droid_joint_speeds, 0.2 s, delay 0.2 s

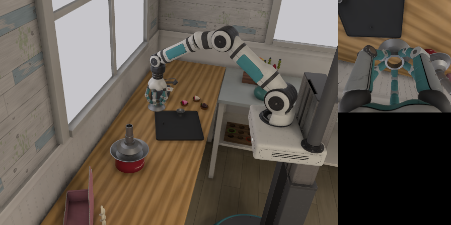R joints 27 50 75 0 55 -75, 644 -290 1026, 0 0 -100, 66 75 0, 40, tips 0 -28 145, 27 -9 146, 16 23 146, -17 22 146, -26 -9 146. Torso joints 813. Base. Camera 418 1352 2004, 8 -84 -53, -99 -12 5

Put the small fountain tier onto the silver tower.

[-0.34, -0.12, 0.02, 0.02, 0.08, -0.01, 0.84, 0.000, 0.000, 0.000, 0.000, 0.000, 0.000, 0.000, 0.000, 0.000, 0.000, 0.000, 0.000, 0.000, 0.000, 0.000, 0.000, 0.000, 0.000, 0.00]
